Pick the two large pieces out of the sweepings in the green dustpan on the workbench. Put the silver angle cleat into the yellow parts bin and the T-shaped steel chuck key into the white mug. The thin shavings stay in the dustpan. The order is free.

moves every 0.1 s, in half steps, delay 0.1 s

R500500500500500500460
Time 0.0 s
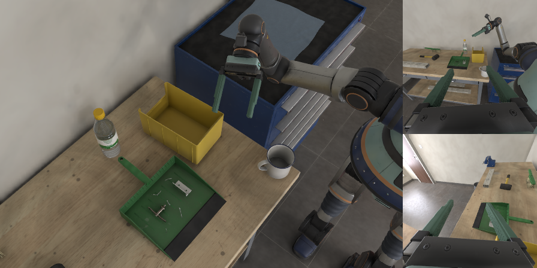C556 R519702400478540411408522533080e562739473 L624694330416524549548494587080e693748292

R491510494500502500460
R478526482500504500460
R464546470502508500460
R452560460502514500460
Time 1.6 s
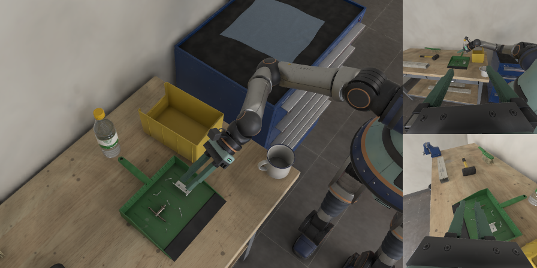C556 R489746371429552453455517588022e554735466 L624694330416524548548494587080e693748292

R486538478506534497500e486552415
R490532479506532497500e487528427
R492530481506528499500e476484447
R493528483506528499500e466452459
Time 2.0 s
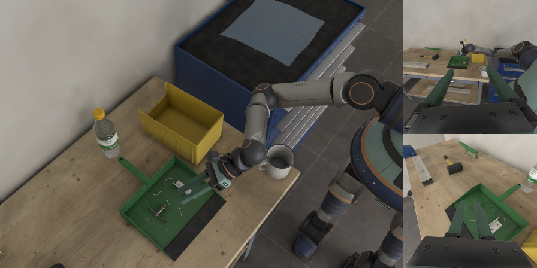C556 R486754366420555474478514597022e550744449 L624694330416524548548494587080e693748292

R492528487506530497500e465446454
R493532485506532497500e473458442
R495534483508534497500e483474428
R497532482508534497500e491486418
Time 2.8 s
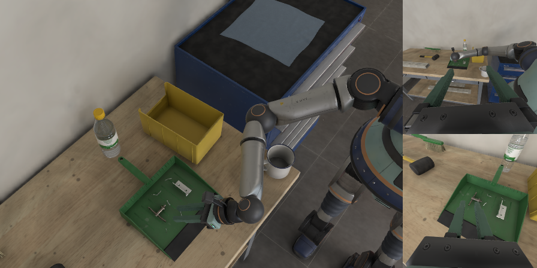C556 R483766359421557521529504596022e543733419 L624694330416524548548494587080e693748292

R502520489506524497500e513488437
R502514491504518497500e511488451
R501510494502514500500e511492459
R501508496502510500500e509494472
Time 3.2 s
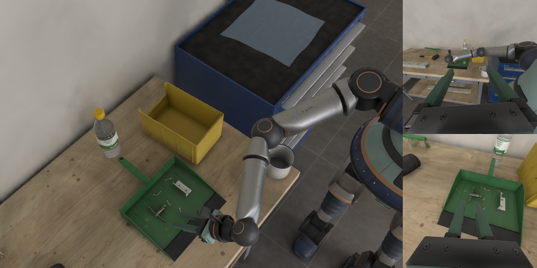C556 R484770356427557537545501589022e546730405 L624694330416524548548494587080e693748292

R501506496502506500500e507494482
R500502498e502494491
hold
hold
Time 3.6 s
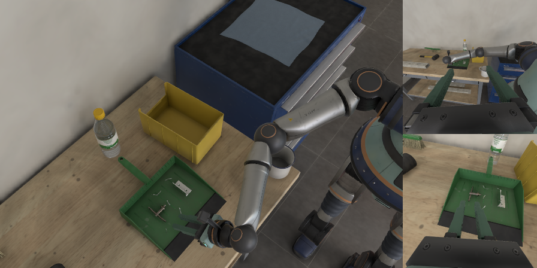C556 R484771356428557540549500587022e547729400 L624694330416524548548494587080e693748292

hold
hold
R487512508
R471526518498498500500e494494509
R460536524e492486510
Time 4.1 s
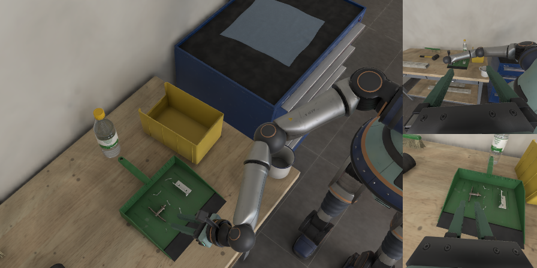C556 R482773357428557540549500587022e547729400 L624694330416524548548494587080e693748292

R456538524500498498500e497490505
R462536523500498498500e498498500
R469530518e502498498
R478522512e503500495
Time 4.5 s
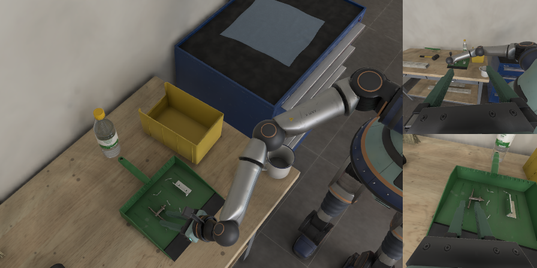C556 R473781362428557539547500588022e546727401 L624694330416524548548494587080e693748292

R485516507e503502495
R492510503e502502498
hold
hold
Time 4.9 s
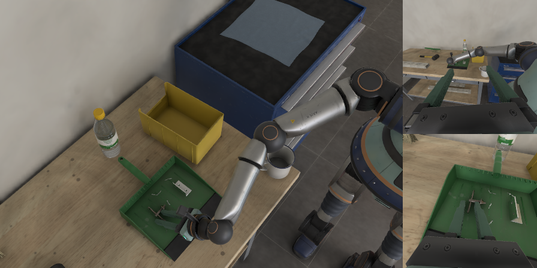C556 R470783364428557539547500588022e547727400 L624694330416524548548494587080e693748292

hold
R500504498500500500478
hold
hold
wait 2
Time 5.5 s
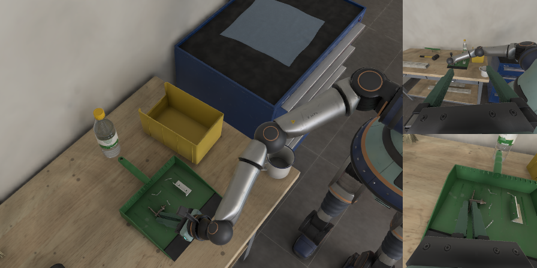C556 R470783364428557539547500588005e547727400 L624694330416524548548494587080e693748292

hold
R504492499
R506472501
R508450501
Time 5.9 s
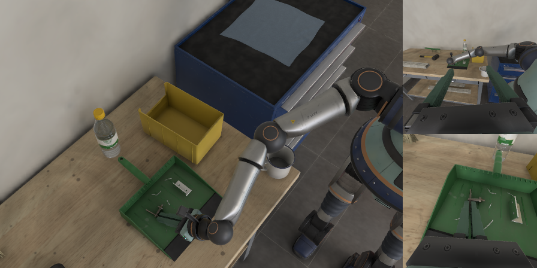C556 R470783364428557539547500588004e547727400 L624694330416524548548494587080e693748292

R513440502
R512444500
R508458501500500500500
R504476501
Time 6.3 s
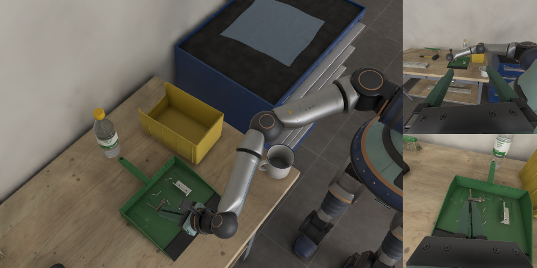C556 R472771364428557538547500588004e544721405 L624694330416524548548494587080e693748292

hold
hold
R500500500
hold
R509492504498500498500
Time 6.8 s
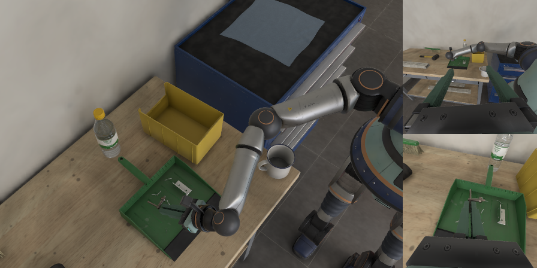C556 R473768364428557538547500588004e543720406 L624694330416524548548494587080e693748292

R527480511495502495500
R547466524492506489500
R565454533489508484500
R577450541487510482500
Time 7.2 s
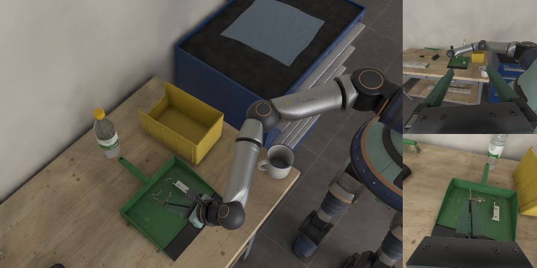C556 R479764367431562537549502587004e541717412 L624694330416524549548494587080e693748292

R585452543486510480500
R590458545486510480500e493470562
R592464546486510478500e499458561 Le498500500
R596470547485512476500e503456560
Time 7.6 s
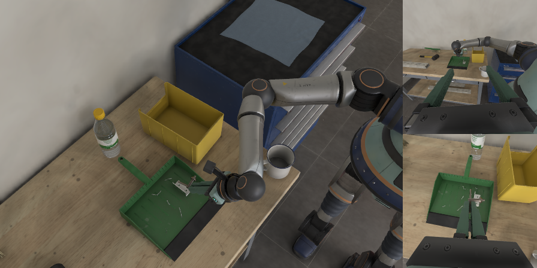C556 R497754376442574534554504584004e539711427 L624694330416524549548494587080e693748292

R598478547483512477500e507456562
R600486547483512477500e512462563
R602490548483512475500e514478567
R602496548483512475500e516494566
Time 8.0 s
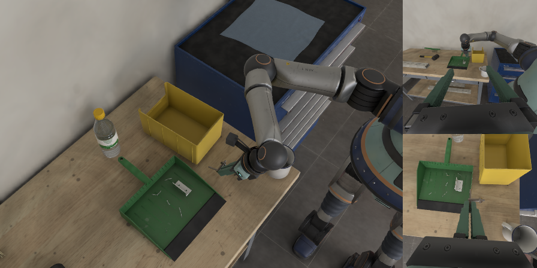C556 R518749386457586528561505579004e540702441 L624694330416524549548494587080e693748292

R602498548483512475500e519506568
R600500547483512477500
R600502547483512477500
R591506542485510476500
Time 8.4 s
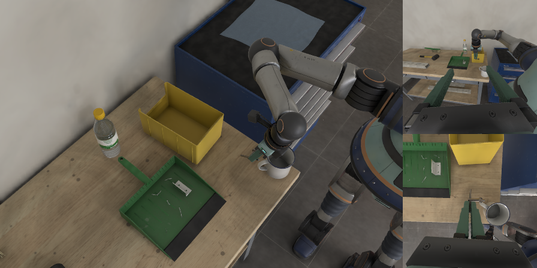C556 R540748397475595518568504573004e545703456 L624694330416524549549494587080e693748292

R580510536488510480500
R562510527491508485500
R544508518492504489500
R527506511495502493500
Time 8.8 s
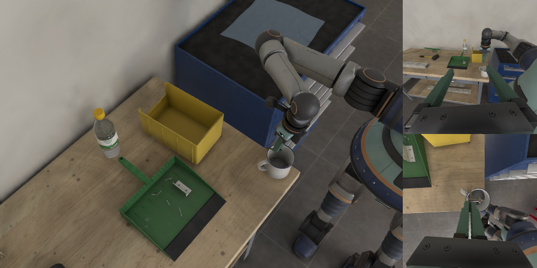C556 R557750405489599510573501568004e550707468 L624694330416524549548494587080e693748292

R511502504
R502500502500502498500
R500500500
hold
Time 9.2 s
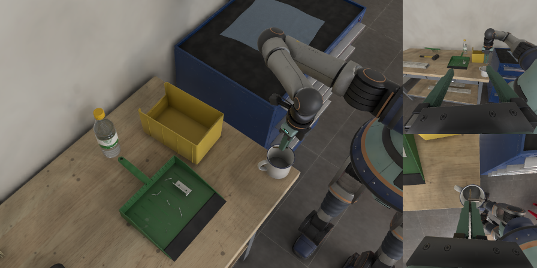C556 R561751407493599508574500567004e552708471 L624694330416524549548494587080e693748292

hold
hold
R502522500
R504546501
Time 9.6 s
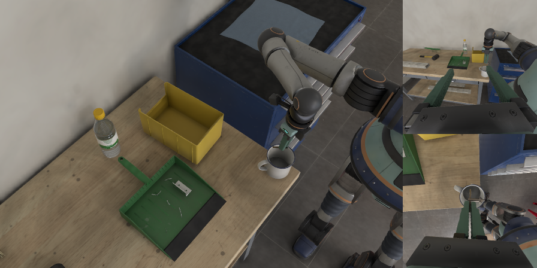C556 R561751407493599508575500567004e552708471 L624694330416524548548494587080e693748292

R502566502
R500574500
R498572498
R498564498500500500500
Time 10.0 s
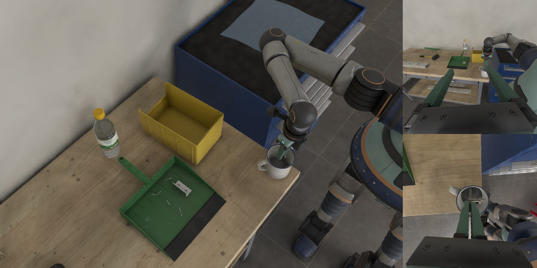C556 R561766407493599508575500567004e553710473 L624694330416524548548494587080e693748292

R500546500
R502532502
R502516502
hold
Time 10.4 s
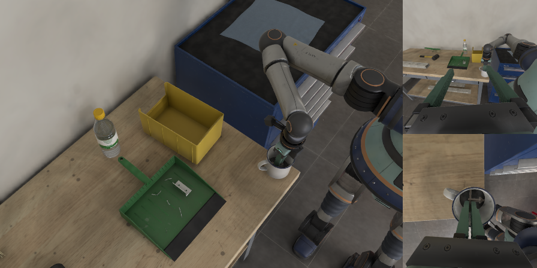C556 R561775407493599508574500567004e553711473 L624694330416524548548494587080e693748292

hold
R500498500500500500510
hold
hold
hold
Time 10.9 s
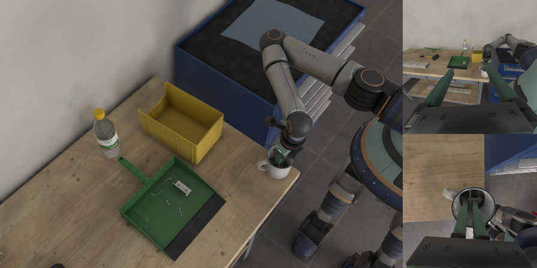C556 R561775407493599508575500567014e554711473 L624694330416524548548494587080e693748292

R498496500
R498478498
R498454498
R493428495502498502500
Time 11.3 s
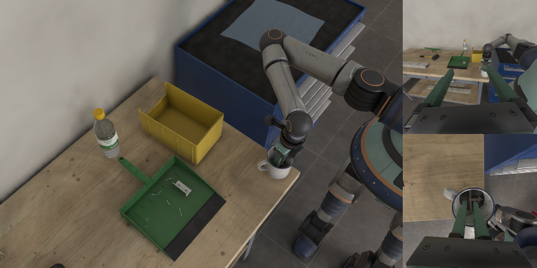C556 R561773407493599508575500567014e554710473 L624694330416524548548494587080e693748292

R482418491505498505500
R449448477513496514500
R418484464520494521500
R403508457525494524500e458484416
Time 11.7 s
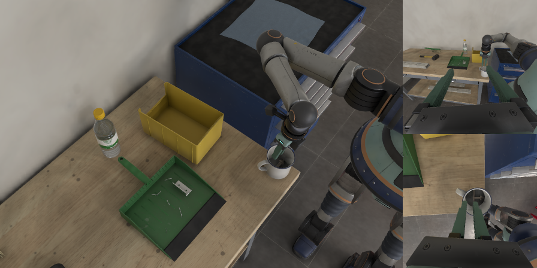C556 R555759404487598512573501568014e550708467 L624694330416524548548494587080e693748292

R400516455525494526500
R398518456525494526500
R401520457523494526500
R398518456523492528500
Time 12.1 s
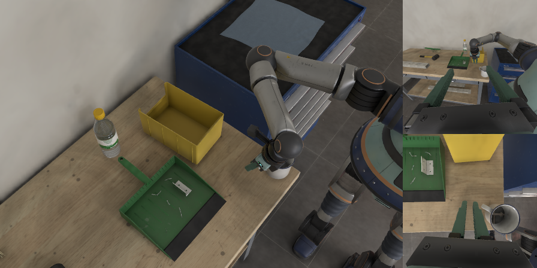C556 R534761395470591529570500571014e542706448 L624694330416524548548494587080e693748292

R400516455523492526500
R400516455523492526500e494498422
R405518457521492527500
R414514461520492523500
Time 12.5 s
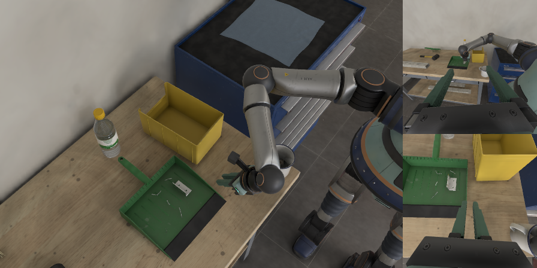C556 R513765385452577542566500575014e539707430 L624694330416524548548494587080e693748292

R429512468518494519500
R447508477511496514500
R465506484506496511500
R482504493
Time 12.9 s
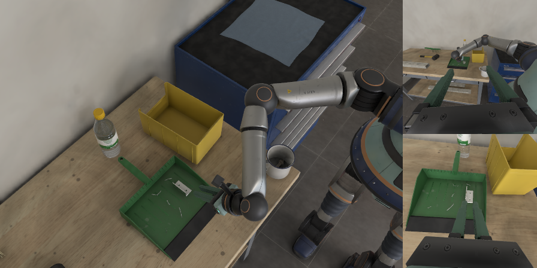C556 R497767378441564549564499577014e540709417 L624694330416524548548494587080e693748292

R491502498
hold
hold
R500500500502500500500
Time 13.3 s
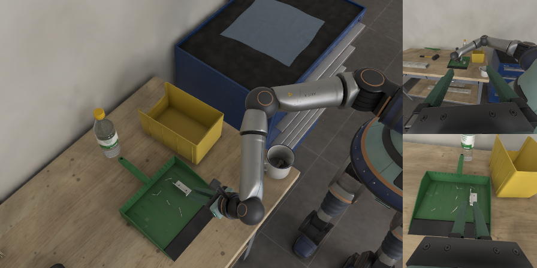C556 R494767377439562549563500578014e540709415 L624694330416524548548494587080e693748292

hold
hold
R490514510500500500514
R477528520
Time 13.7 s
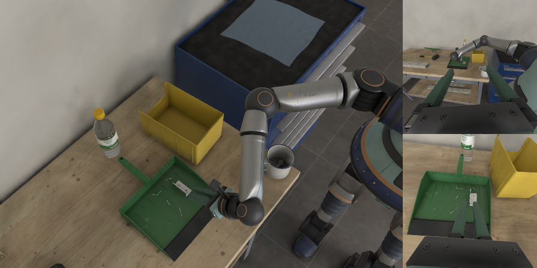C556 R494767377439561550563499578014e540709415 L624694330416524548548494587080e693748292

R465538531498500500500
R460544536
R463542531
R470536526
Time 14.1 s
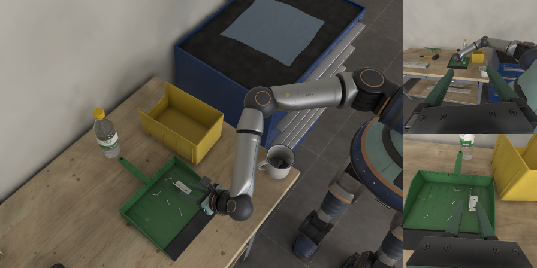C556 R488775383439562550563500578028e540712418 L624694330416524548548494587080e693748292

R477528518
R484520513
R493512507
hold
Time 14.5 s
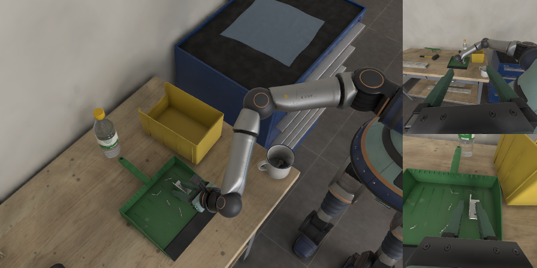C556 R482781387439562550563500578028e540715420 L624694330416524548548494587080e693748292

hold
hold
R500498498500500500472
hold
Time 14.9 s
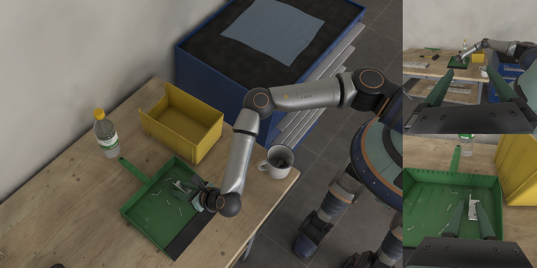C556 R482782387439562549563500578027e540716420 L624694330416524548548494587080e693748292

hold
R500500500
hold
hold
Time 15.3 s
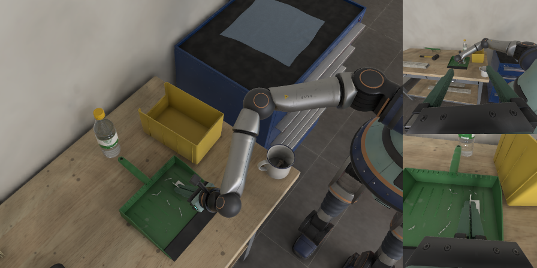C556 R482782387439562549563500578002e540716420 L624694330416524548548494587080e693748292

R500498500
R500480502
R503458504
R505444503
R505442503
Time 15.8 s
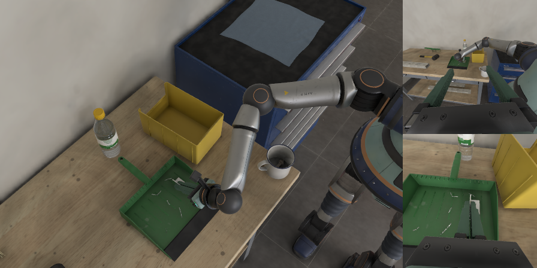C556 R482776388439562549563500578002e539713422 L624694330416524548548494587080e693748292

R503452504
R503468504
R500484502
hold
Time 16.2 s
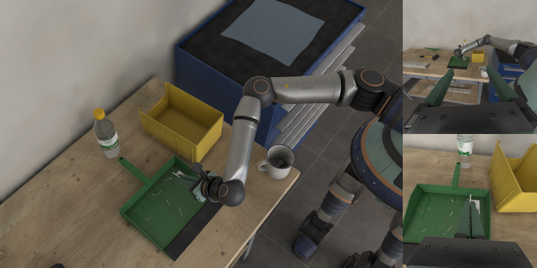C556 R483767388439562549563500578002e539709425 L624694330416524548548494587080e693748292

hold
hold
R500478510e501484514
R498454523498498498500e500474535
R495436542497494496500e503468562
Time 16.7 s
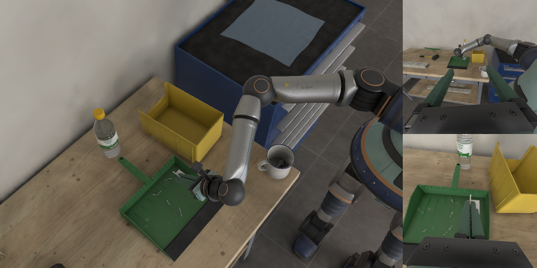C556 R483765389439561550563500578002e539708426 L624694330416524549548493587080e693748292

R492430558497492494500e507476580
R492436577497490492500e513488595
R490448589495490493500e523496605
R488462600494488491500
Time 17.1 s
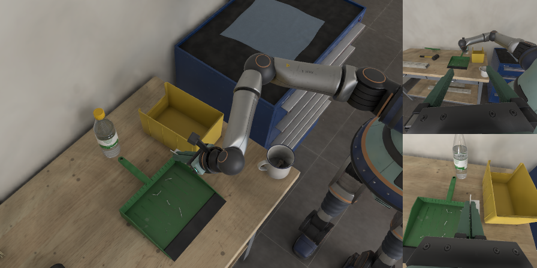C556 R482750401438565544558500581002e541703443 L624694330416524549548494587080e693748292

R488476602496488491500
R488490602494488491500
R488496602494486491500
R488500592497488492500
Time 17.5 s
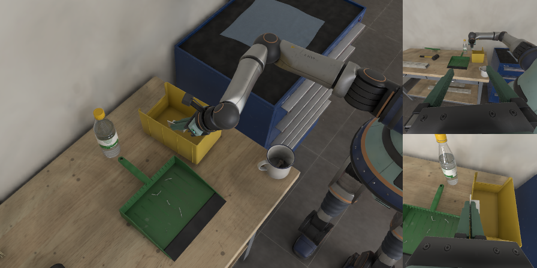C556 R479745423440572535550500586002e549707465 L624694330416524549548494587080e693748292

R492500577497490494500
R493500552497494494500
R496502535497496496500
R497500519
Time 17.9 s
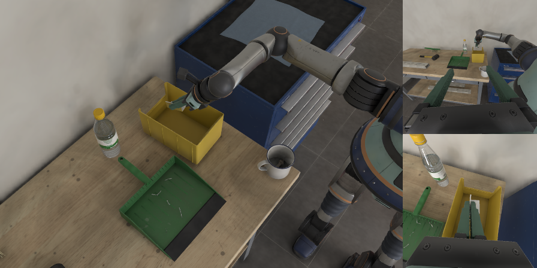C556 R477745440441576528543500590002e557712477 L624694330416524549548494587080e693748292

R499500508
hold
hold
hold
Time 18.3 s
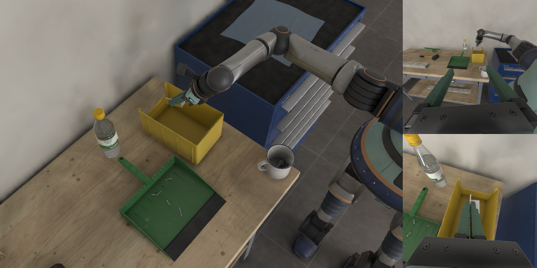C556 R477745443442576527543500590002e559713479 L624694330416524549548494587080e693748292

R494520501
R489544504
R483568507
R479586510500498500500
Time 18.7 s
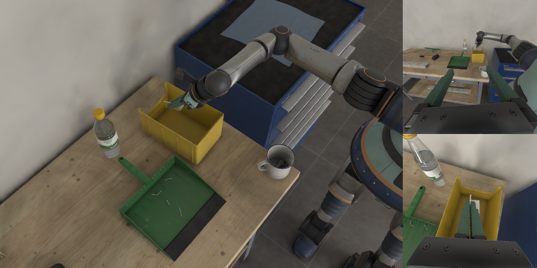C556 R475751443442576527543500590002e559713479 L624694330416524548548494587080e693748292

R479592510
R479590510
R481580508
R487566505
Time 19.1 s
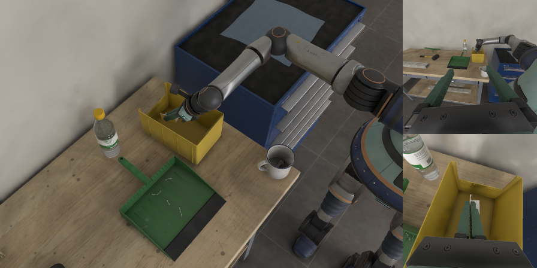C556 R471771446442576527542500591002e558713478 L624694330416524548548494587080e693748292

R491548504
R494530503
R498516502
hold
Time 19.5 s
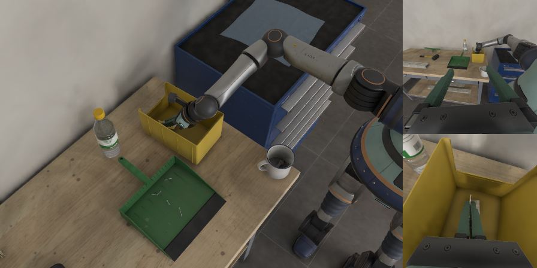C556 R469781446441576527542500591002e555712475 L624694330416524548548494587080e693748292

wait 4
R500498500
hold
hold
hold
R500500500500500500520
hold
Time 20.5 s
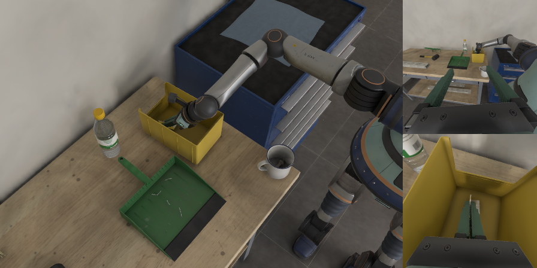C556 R469781446441576527542500591002e555712475 L624694330416524548548494587080e693748292

hold
hold
hold
hold
R502490498
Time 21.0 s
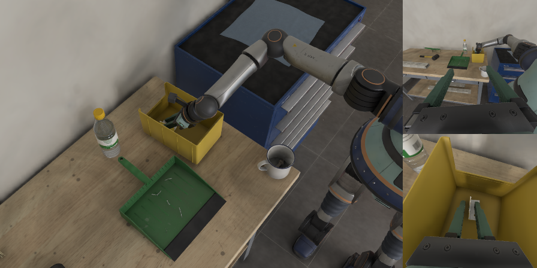C556 R469781446441576527542500591022e555712475 L624694330416524548548494587080e693748292

R509470496
R515444493
R519424492e517510515
R519410490e512512512
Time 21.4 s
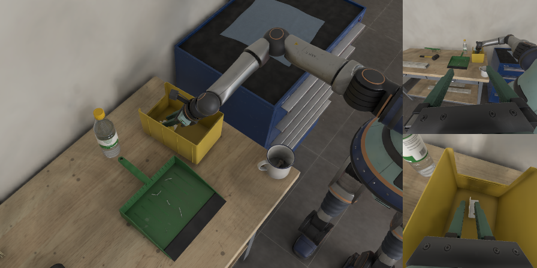C556 R470774446441576527542500591022e557712477 L624694330416524548548494587080e693748292

R519404490e507508507
R523406490
R530410486503500504500
R537424481506500509500
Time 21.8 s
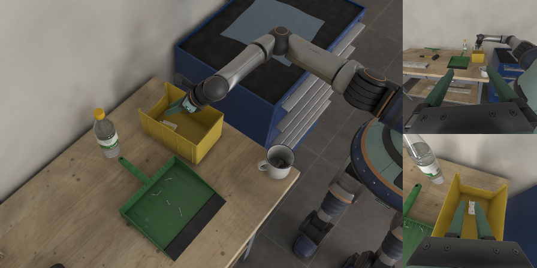C556 R475753443441576527542500591022e559714479 L624694330416524549548494587080e693748292

R541442480506500513500
R538462483506502513500
R530476486506502509500
R519488490503500506500
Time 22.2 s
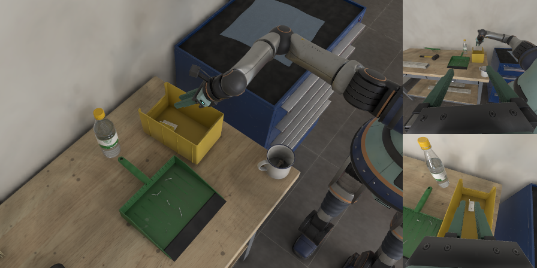C556 R483740439435570530542500591022e560714480 L624694330416524549548494587080e693748292

hold
hold
R500500500
hold
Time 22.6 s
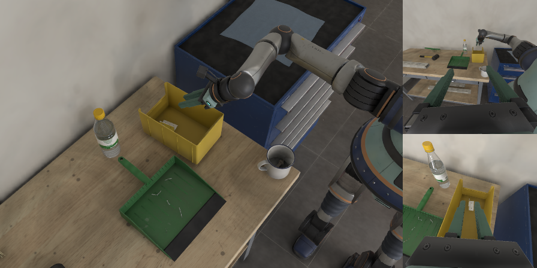C556 R486738438433568531542500591022e561714481 L624694330416524548548494587080e693748292

hold
hold
hold
hold
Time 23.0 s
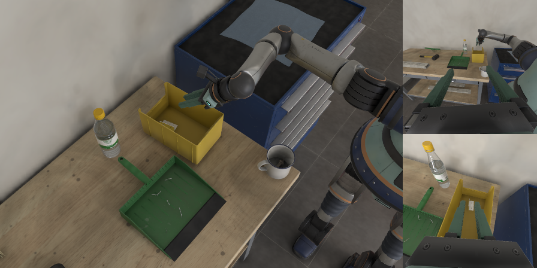C556 R486738438433568531542500591022e561714481 L624694330416524548548494587080e693748292

hold
hold
hold
hold
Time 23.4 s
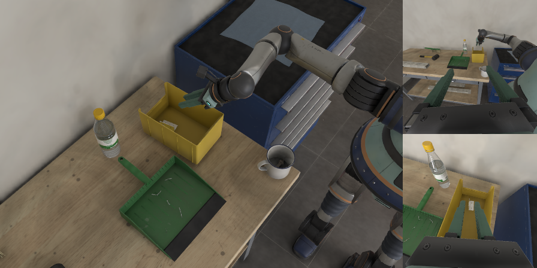C556 R486738438433568531542500591022e561714481 L624694330416524548548494587080e693748292

done
